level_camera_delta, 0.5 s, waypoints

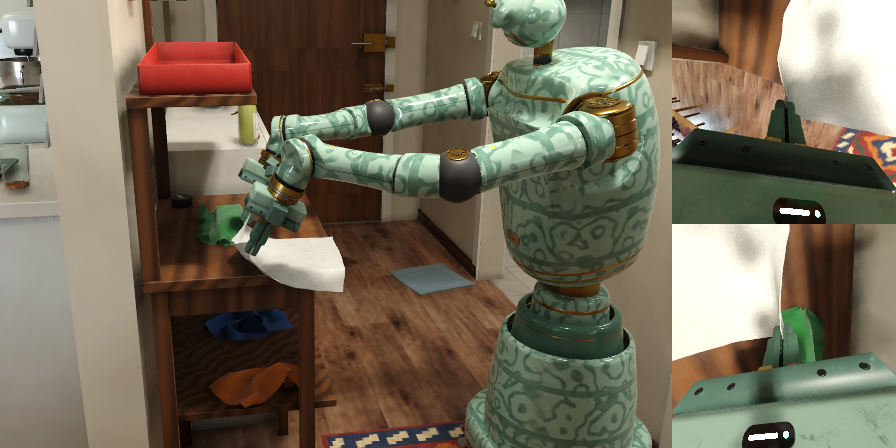R -198 483 1509, -44 87 -20, -86 -48 -18, 2. L -162 479 1297, -49 87 2, 86 48 17, 2. Base. Camera 1324, 0 31 95, 100 0 0

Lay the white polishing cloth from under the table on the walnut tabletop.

R572461507498501520499 L572462498495499520499 B500500500
